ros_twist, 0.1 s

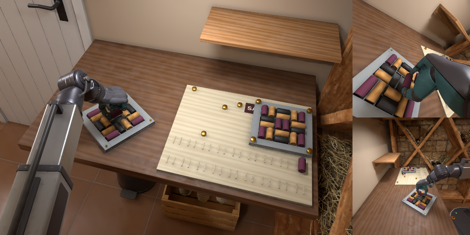R 769 -83 924, 0 1 -100, 64 -77 0, 20, tips 14 17 122, 15 71 123, 7 32 70, -8 28 65, -16 31 56. Base. Camera 42 -300 1725, 66 1 -75, 1 -100 0

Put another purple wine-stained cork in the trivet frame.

twist: {linear: {x: 0.000, y: 0.000, z: 0.000}, angular: {x: 0.00, y: 0.00, z: 0.00}}
gripper: {position: 0.005}
thumb: {thumb_x: 0.000, thumb_y: 0.000, thumb_z: 0.000}
index: {index_x: 0.000, index_y: 0.000, index_z: 0.000}
middle: {middle_x: 0.000, middle_y: 0.000, middle_z: 0.000}
ring: {ring_x: 0.000, ring_y: 0.000, ring_z: 0.000}
little: {little_x: 0.000, little_y: 0.000, little_z: 0.000}
cmd_vel: {linear: {x: 0.000, y: 0.000}, angular: {z: 0.00}}
